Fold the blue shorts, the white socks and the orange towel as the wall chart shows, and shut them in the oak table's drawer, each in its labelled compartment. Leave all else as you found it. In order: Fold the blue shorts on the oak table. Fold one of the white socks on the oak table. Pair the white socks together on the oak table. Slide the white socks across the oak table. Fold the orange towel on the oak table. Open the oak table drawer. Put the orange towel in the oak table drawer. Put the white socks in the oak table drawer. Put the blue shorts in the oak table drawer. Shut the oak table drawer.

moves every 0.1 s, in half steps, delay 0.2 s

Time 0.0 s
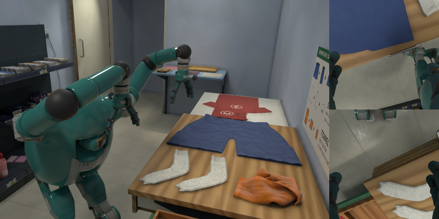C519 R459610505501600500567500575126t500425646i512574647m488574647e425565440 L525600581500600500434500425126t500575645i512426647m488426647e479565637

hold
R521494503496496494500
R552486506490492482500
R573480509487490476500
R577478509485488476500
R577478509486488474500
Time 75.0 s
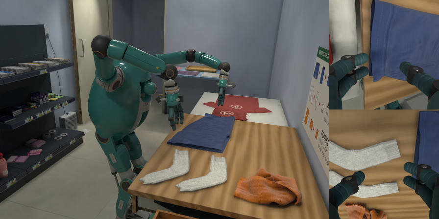C519 R516615528517598494534500594059t500462646i512537647m488538646e436532536 L592630658488590459474457413047t500532645i512469646m488469647e548567738

L494502543 B509486495
L494500543500498500500 B509486496
L493498545 B509485496
L494500543500498500500 B508484495
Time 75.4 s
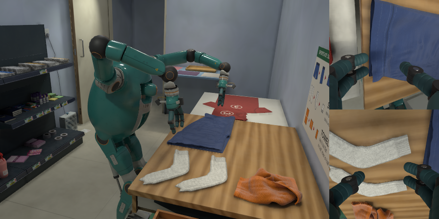C519 R515615520517598494535500594059t500462646i512537647m488538646e435532528 L592631658488591460474458413047t500532645i512469646m488469647e548566736

L492500542 B509484495
L492500542500498500500 B509485495
L493500545 B509485496
L495500546499498502500 B509485496
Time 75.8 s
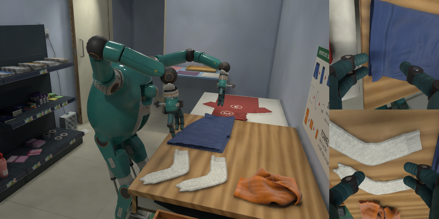C519 R515615511517598494537500593059t500462646i512537647m488538646e435532521 L592630658488591460474458413047t500532645i512469646m488469647e546565735

L493500545 B509485496
L494502543500498500500 B509484495
L494500543 B509484495
L494500543500498500500 B509485495
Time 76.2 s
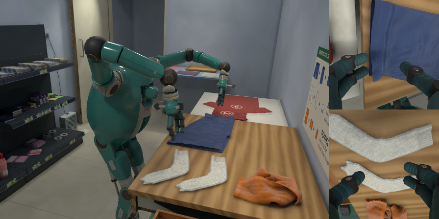C519 R514615503516598493538500593059t500462646i512537647m488538646e435532514 L592630658488591459474458413047t500532645i512469646m488469647e544565732

L493500545 B509485495
L494500543500498500500 B509485496
L492500542 B509485496
L492500542 B509485496
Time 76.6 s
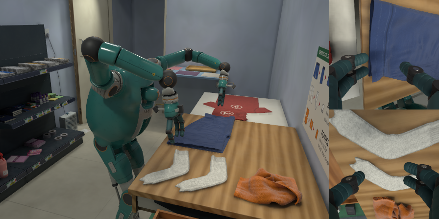C519 R513615495516598493539500592059t500462646i512537647m488538646e434532506 L592630658488591459474458413047t500532645i512469646m488469647e541564729

L494500541500498500500 B509486495
L494500541 B508486495
L494500543 B508486496
L493500541500498500500 B508486496
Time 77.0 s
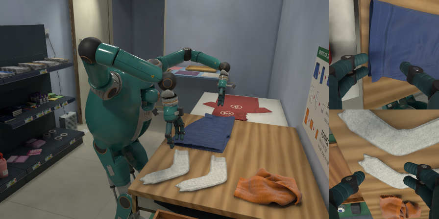C519 R513615486516598493540500591059t500462646i512537647m488538646e433532499 L592630658488591459474458413047t500532645i512469646m488469647e539563726

L493500539 B508486496
L494500537 B508486496
L495500540502498501500 B508487496
L494500537 B508487496
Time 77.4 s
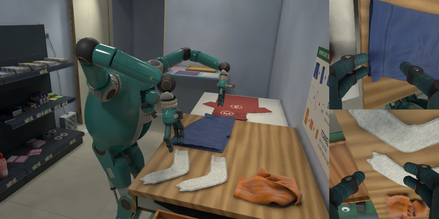C519 R512615479516598493542500591059t500462646i512537647m488538646e433532492 L592631658488591459474458413047t500532645i512469646m488469647e536561722

L495500535500498500500 B507488496
L495500535 B507488497
L495500535 B507488497
L496500533500498500500 B507489497
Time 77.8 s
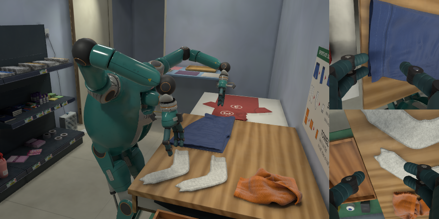C519 R511615472516598493543500590059t500462646i512537647m488538646e432532486 L592630658488591460474458413047t500532645i512469646m488469647e534560717

L496500529 B507489496
L495500531 B506489496
L496500529 B506490497
L494500528500498500500 B505491498
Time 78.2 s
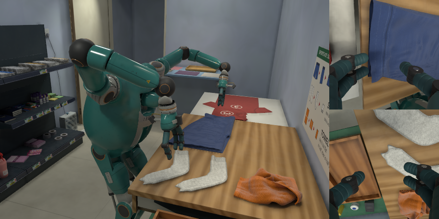C519 R510615465516598492544500590059t500462646i512537647m488538646e431532481 L592630658488591459474458413047t500532645i512469646m488469647e533559713

L497500527 B505491498
L497500525 B505491497
L496500523 B505492497
L497500521 B505493498
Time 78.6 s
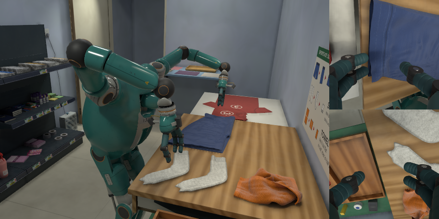C519 R510615460516598492544500590059t500462646i512537647m488538646e431532476 L592630658488591459474458413047t500532645i512469646m488469647e531558709

L497500521500498500500 B504493498
L497502521 B504493498
L496500518 B504494498
L497500516 B503494498
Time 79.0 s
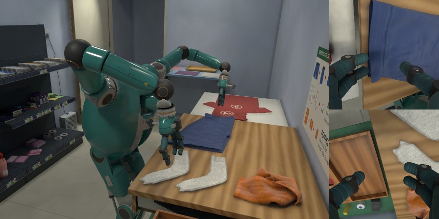C519 R509615456516598492545500589059t500462646i512537647m488538646e430532472 L592630658488591459474458413047t500532645i512469646m488469647e530557706

L498500514 B503495498
L497500512 B503496499
L500500511 B502496499
L500502511 B502497499
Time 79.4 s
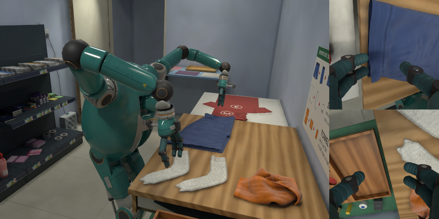C519 R508615453516598492545500589059t500462646i512537647m488538646e430532470 L592630658488591459474458413047t500532645i512469646m488469647e530557703

L499500508 B502497499
L499500506500498500500
L500500504 B501498500
hold
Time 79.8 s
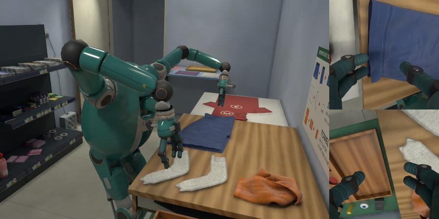C519 R508615452516598492546500589059t500462646i512537647m488538646e430532468 L592630658488591459473458413047t500532645i512469646m488469647e529557701

L499500502
hold
hold
L501520498504500500500t500504500i500496500m500496500
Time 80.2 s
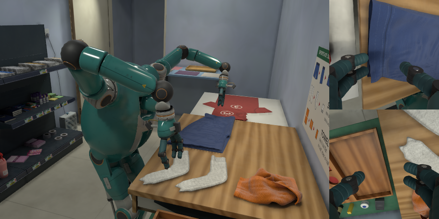C519 R508615451516598492546500589059t500462646i512537647m488538646e430532467 L592631658488591459474458413047t500532645i512469646m488469647e529556701

L502538496508500497500
L500548496510500498500m500497500
L499548497510500498500
L500548496510500498500
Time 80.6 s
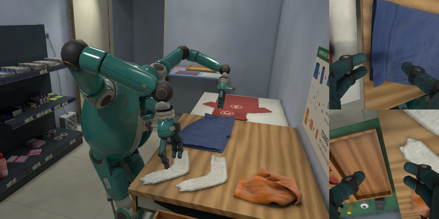C519 R508615451516598492546500589059t500462646i512537647m488538646e430532467 L593636658489592463474461412053t500536645i512466646m488466647e530557701

L502546496511500496500
L501548498511500496500
L501544498508500497500
L501534498505500498500
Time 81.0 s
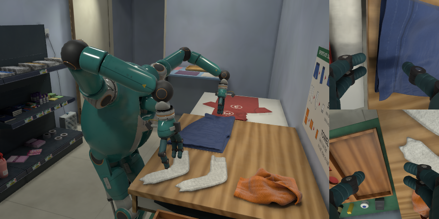C519 R508615451516598492546500589059t500462646i512537647m488538646e430532467 L593646657491595470473469409054t500536645i512465646m488465647e533559699

L501522498
L500516500
L499514502
L500510500
